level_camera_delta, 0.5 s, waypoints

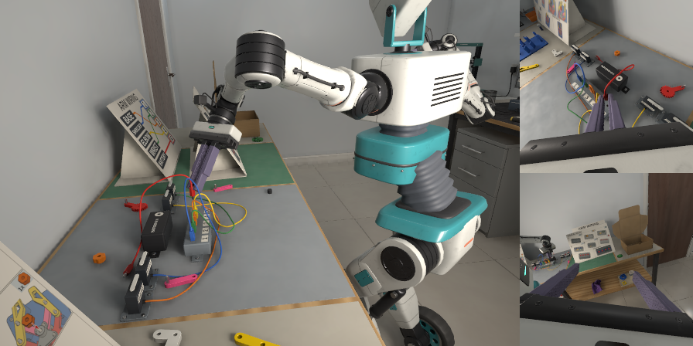R 503 117 1410, -94 33 -5, 8 37 93, 128. L -173 322 753, -35 75 -55, -84 1 54, 10. Base. Camera 419, -1 36 93, 100 4 0

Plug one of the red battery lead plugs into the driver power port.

R500500500 L503524503501500500490 B500500500
